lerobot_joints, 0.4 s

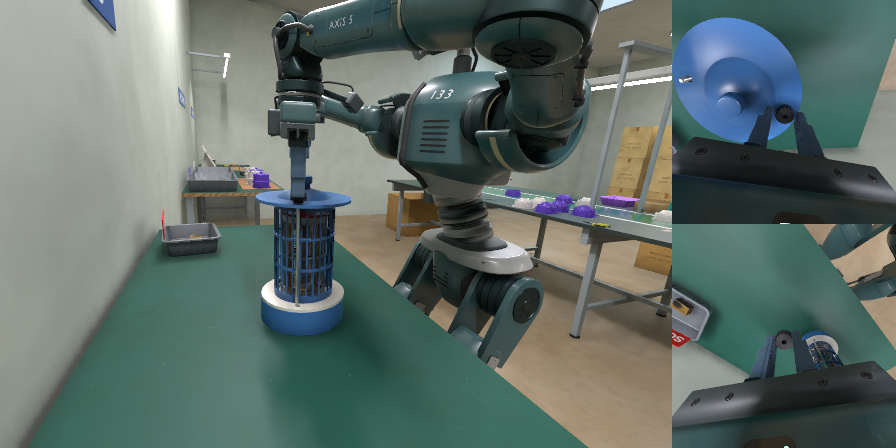R joints 110 48 -87 121 -69 98 -160, 351 -162 298, 0 0 -100, -83 56 0, 23. L joints 104 38 -92 106 102 -93 53, 427 132 254, 0 0 -100, 28 96 0, 31. Torso joints 404. Base. Camera 552 623 320, -35 -91 -24, -94 35 4
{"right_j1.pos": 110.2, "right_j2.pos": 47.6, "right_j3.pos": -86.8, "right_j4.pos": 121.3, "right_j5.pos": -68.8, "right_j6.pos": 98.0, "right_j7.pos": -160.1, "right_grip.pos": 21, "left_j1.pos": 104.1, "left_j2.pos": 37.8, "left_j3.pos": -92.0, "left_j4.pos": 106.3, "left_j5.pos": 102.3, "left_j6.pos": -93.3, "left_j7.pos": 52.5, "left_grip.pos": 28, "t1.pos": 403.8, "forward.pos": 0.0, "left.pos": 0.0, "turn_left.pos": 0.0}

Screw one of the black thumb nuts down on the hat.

{"right_j1.pos": 110.2, "right_j2.pos": 47.5, "right_j3.pos": -86.8, "right_j4.pos": 121.3, "right_j5.pos": -68.8, "right_j6.pos": 98.0, "right_j7.pos": -160.2, "right_grip.pos": 1, "left_j1.pos": 104.2, "left_j2.pos": 37.7, "left_j3.pos": -92.1, "left_j4.pos": 106.2, "left_j5.pos": 102.4, "left_j6.pos": -93.3, "left_j7.pos": 58.1, "left_grip.pos": 0, "t1.pos": 403.8, "forward.pos": -0.1, "left.pos": -0.1, "turn_left.pos": 0.0}
